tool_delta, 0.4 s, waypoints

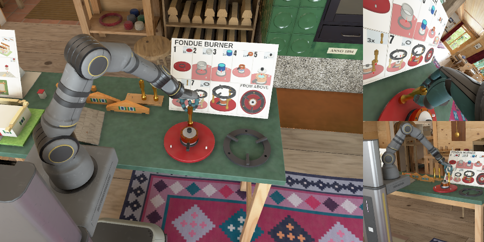R 10 827 816, 0 100 0, 98 0 19, 8, tips 13 24 104, 13 53 105, 5 37 54. Base. Camera 936, -2 74 67, 100 3 0

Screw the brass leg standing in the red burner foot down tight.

R500500499500500542492t501511497i502488496m500501499
